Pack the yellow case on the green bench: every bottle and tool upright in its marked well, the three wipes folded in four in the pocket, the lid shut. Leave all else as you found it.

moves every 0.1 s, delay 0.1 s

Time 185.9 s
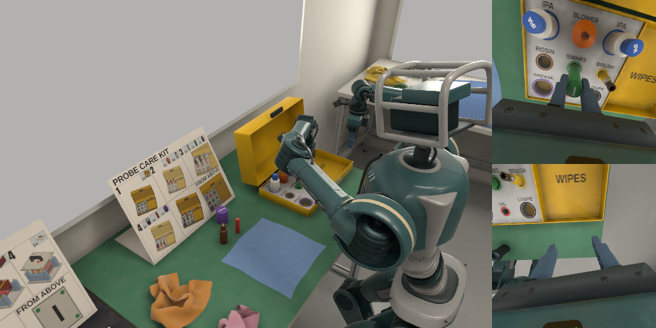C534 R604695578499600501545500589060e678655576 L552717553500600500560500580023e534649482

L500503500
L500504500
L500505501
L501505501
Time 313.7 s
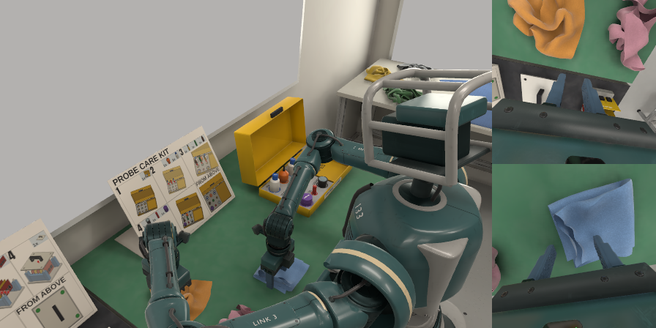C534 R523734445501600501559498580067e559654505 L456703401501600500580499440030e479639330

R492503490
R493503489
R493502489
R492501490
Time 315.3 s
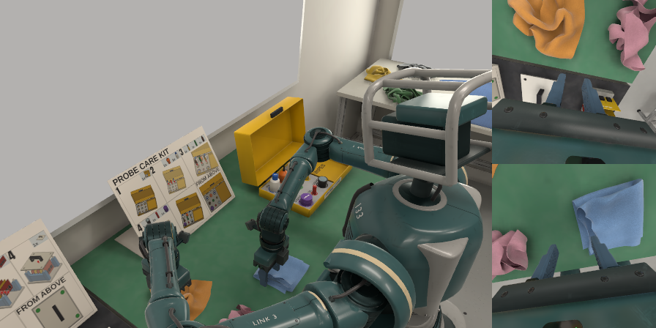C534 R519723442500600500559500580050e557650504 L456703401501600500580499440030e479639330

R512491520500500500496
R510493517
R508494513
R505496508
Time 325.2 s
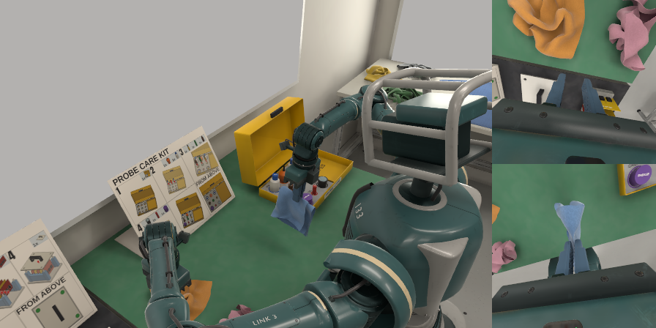C534 R540682481494600504572502570005e602628529 L456703401501600500580499440030e479639330

R513491535499515504500
R513494537499516504500e538504503
R512496538499516504500
R512498538500516505500
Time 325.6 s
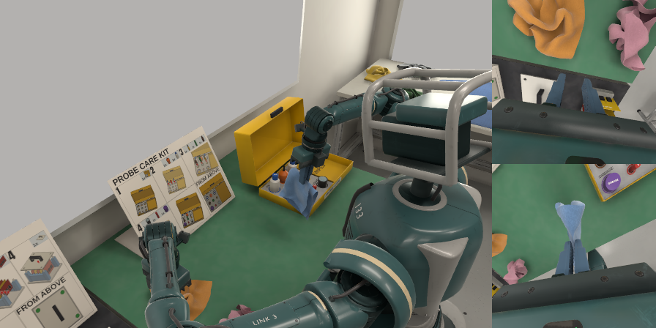C534 R546678497489599505586507550005e620630530 L456703401501600500580499440030e479639330

R512499540500516504500
R513499540499516504500
R513498540499516504500
R513498540499516505500
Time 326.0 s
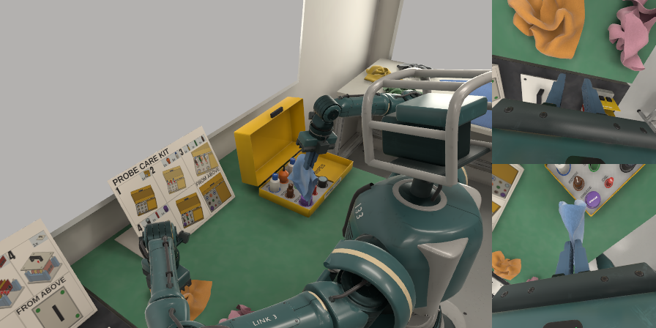C534 R552678515484598507595514528005e635635529 L456703401501600500580499440030e479639330

R512498540500516505500
R512498541500516504500
R512499541499516504500
R513499540499516504500
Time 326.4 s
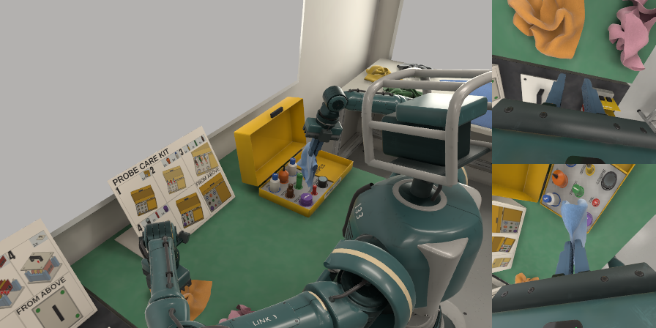C534 R558677533480597511598520503005e644639527 L456703401501600500580500440030e479639330

R513498541500516504500
R512499540500515505500
R511502540499516505500
R509504540499516504500
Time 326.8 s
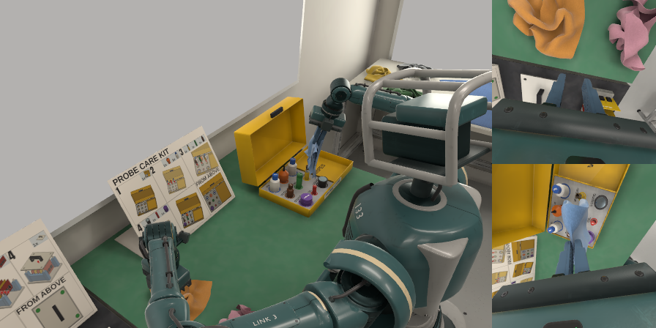C534 R564677551476596515594527480005e649641525 L456703401501600500580499440030e479639330

R506506540500515504500
R504510540500512504500e498498500
R503513540500508504500
R501515540500506504500
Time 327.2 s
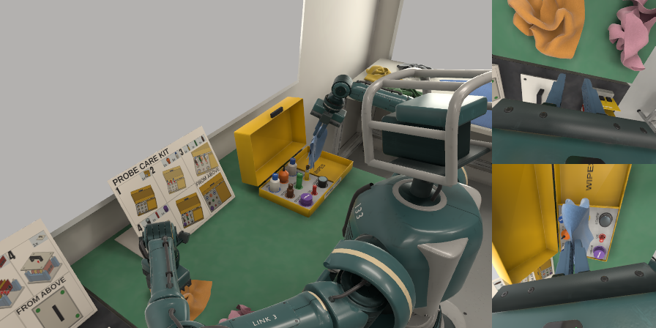C534 R568681569474595519586532461004e647641526 L456703401501600500580500440030e479639330

R499519539500506504500
R496521539501506504500
R495521537501506504500
R495521535500505504500
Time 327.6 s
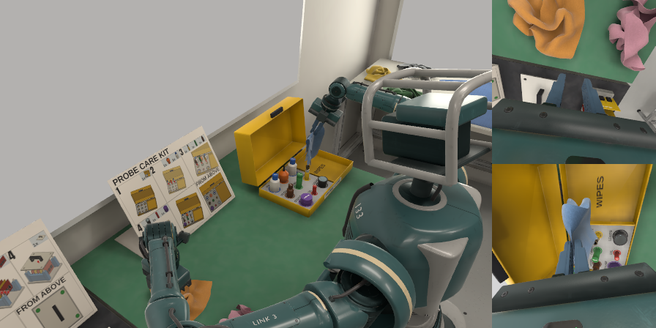C534 R567689587471593522580536453004e641642528 L456703401501600500580500440030e479639330

R496520534500505504500
R496517530501504503500
R496513523501503502500
R497509515500502502500
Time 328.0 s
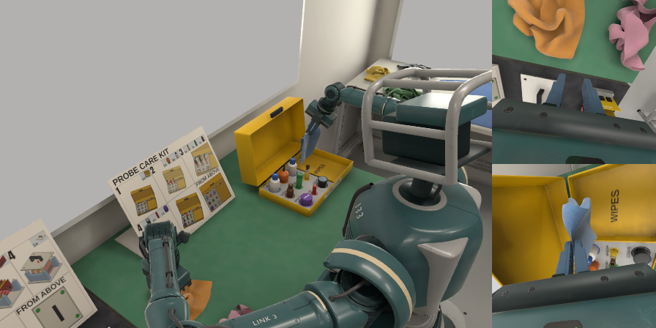C534 R567698601468592524575540447004e632644531 L456703401501600500580499440030e479639330

R498505509500502501500
hold
hold
R500500500
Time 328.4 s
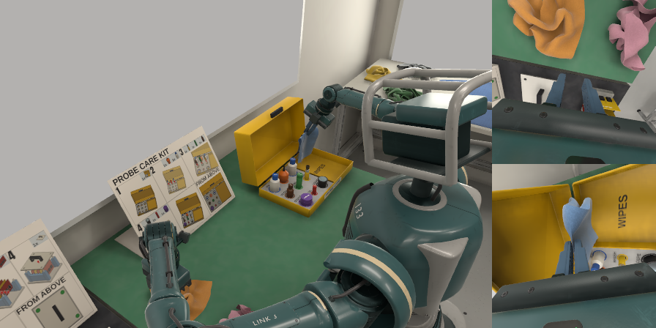C534 R566699604467591525573541445004e630645531 L456703401501600500580499440030e479639330

hold
hold
hold
hold
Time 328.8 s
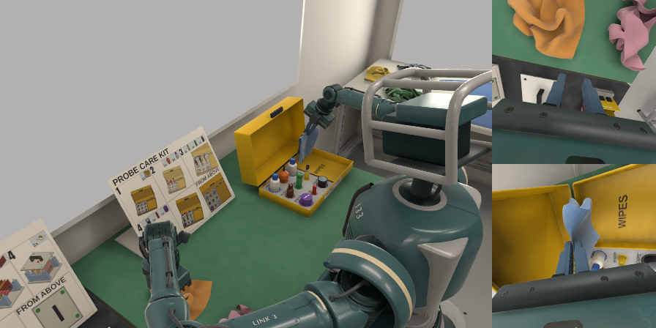C534 R566699604467591525573541445004e630645531 L456703401501600500580499440030e479639330

hold
hold
hold
hold
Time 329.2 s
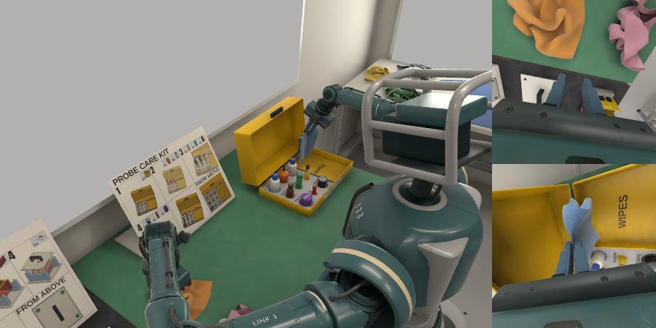C534 R566700604467591525573541445004e630645531 L456703401501600500580499440030e479639330

R500501500
R500503500
R501506500
R501508500
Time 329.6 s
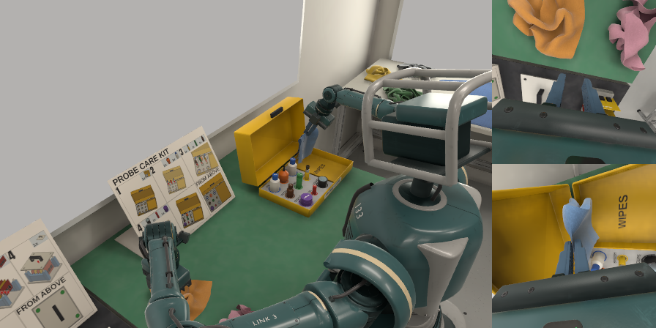C534 R566701604467591525573541445004e630645531 L456703401501600500580499440030e479639330

R501510501e500500501
R501512501e499500501
R501514500
R502514500
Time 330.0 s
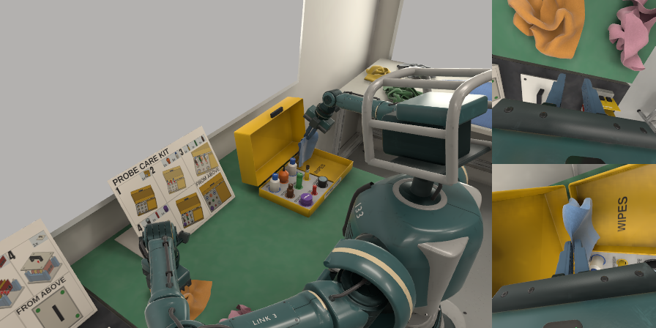C534 R567706604467591525573541445004e629646531 L456703401501600500580499440030e479638330

R505513497499499500500
R509512495
R511510493
R512509492
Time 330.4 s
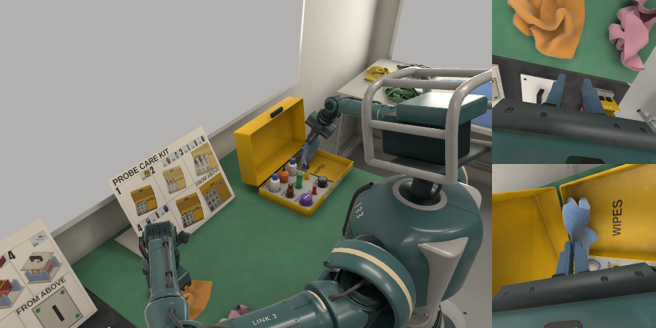C534 R570711602467591524574541446004e633647530 L456703401501600500580499440030e479638330

R512509492
R511510492500500501500
R511511492
R510511492501500501500
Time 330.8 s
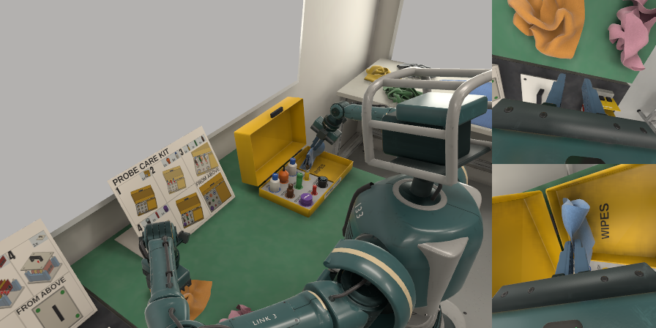C534 R575716599466591524573541446004e639648529 L456703401501600500580499440030e479638330

R510511492
R510512492500500501500
R510512493
R510512493500500501500
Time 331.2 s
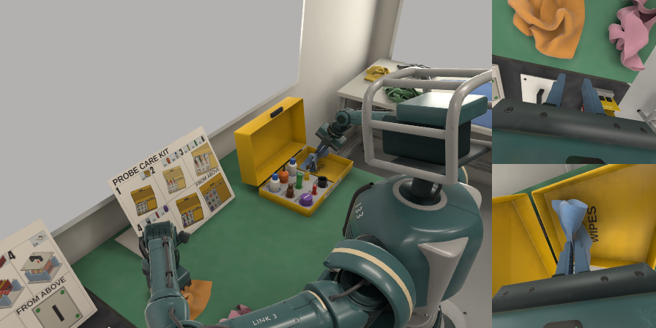C534 R579721595465590525573543446004e645649527 L456703401501600500580499440030e479638330

R509511493501500501500
R510511493501500501500
R510512492501500502500
R509511493
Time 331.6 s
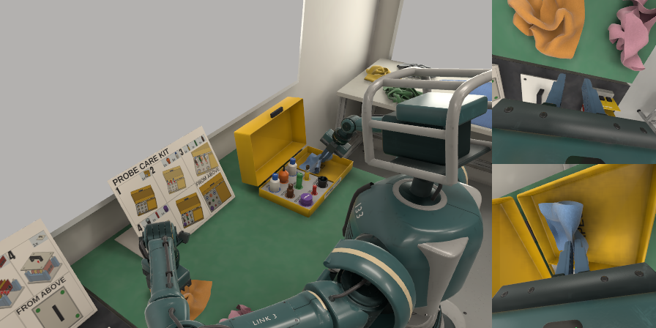C534 R584726592464589527572545447004e650649525 L456703401501600500580499440030e479638330

R509511493500500501500
R509511493500500501500
R508509494
R505506496501500501500
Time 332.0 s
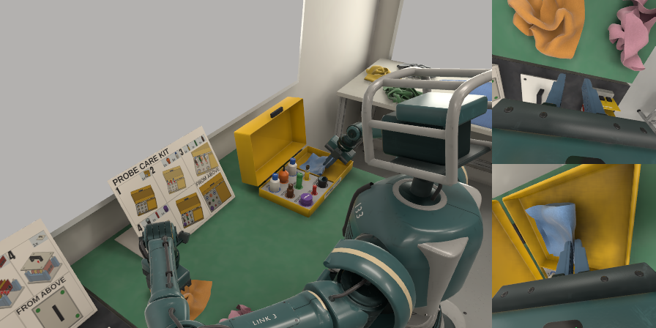C534 R588730589463589527571546447004e653649523 L456703401501600500580499440030e479638330

R503505497
R502503498
R501501499
hold
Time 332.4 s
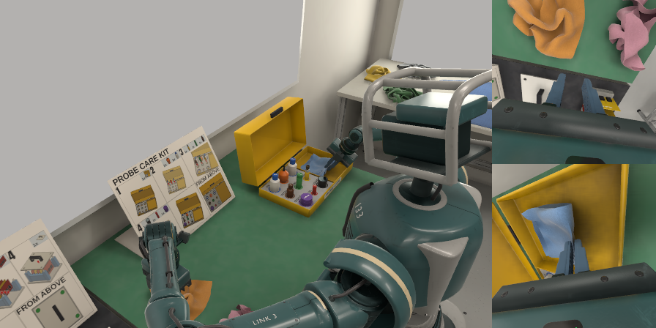C534 R589731588462588528571547448004e654649523 L456703401501600500580499440030e479638330

hold
R501500500499500499497
R501500500498500498505
R501501499497500496500
R502501499496500494509
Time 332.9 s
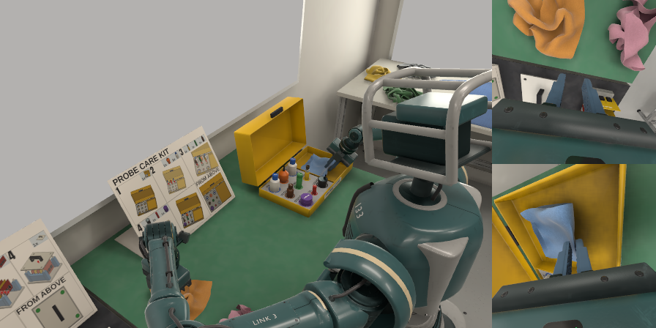C534 R589732588465590526572543446009e653649523 L456703401501600500580499440030e479638330

R503501498495500492500
R504501498494500490507
R504501497493500489500
R505501497492500489500
